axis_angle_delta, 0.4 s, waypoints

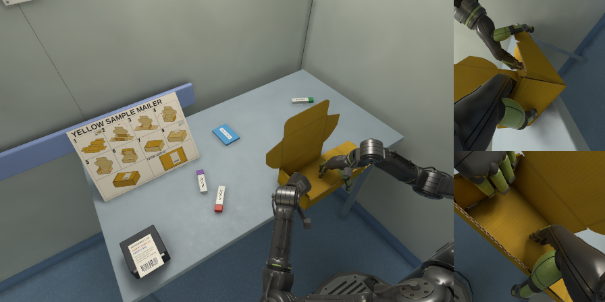R 452 -50 810, -21 -3 -98, 95 22 -21, 96, tips 16 -8 122, 21 104 125, 4 107 125, -13 107 121, -28 104 102. L 498 115 816, 48 -6 -88, -2 100 -8, 4, tips 15 -38 123, 21 -57 125, 4 -58 124, -13 -58 122, -28 -60 109. Base. Camera 123 568 1687, 59 -30 -75, -50 -87 -5

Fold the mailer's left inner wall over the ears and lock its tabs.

right position: -0.3 -0.1 -1.5; rotation: -0.06 0.99 -0.08 2.8; thumb: 0.0 0.0 0.0; index: 0.0 0.1 0.0; middle: 0.1 0.4 0.0; ring: 0.0 0.0 0.0; little: 0.0 0.0 0.0
left position: 0.0 -0.1 -1.5; rotation: 0.25 0.97 -0.03 0.5; gripper: 0.0; thumb: -0.1 -1.4 -0.5; index: -0.1 0.7 -0.3; middle: 0.0 0.2 -0.1; ring: 0.1 0.2 -0.1; little: 0.1 0.1 0.0
base: 0.0 0.0 0.0
